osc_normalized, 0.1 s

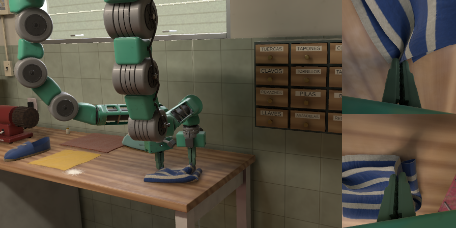R 423 -109 34, 0 0 -100, 44 -90 0, 3. L 395 39 0, 0 0 -100, -93 36 0, 3. Base. Camera -844 -1056 579, 76 62 -20, 63 -78 -5

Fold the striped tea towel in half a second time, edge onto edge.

[0.010, -0.018, -0.003, 0.000, 0.000, 0.000, 0.98, 0.021, -0.020, -0.007, 0.000, 0.000, 0.000, 0.90, 0.000, 0.000, 0.000]
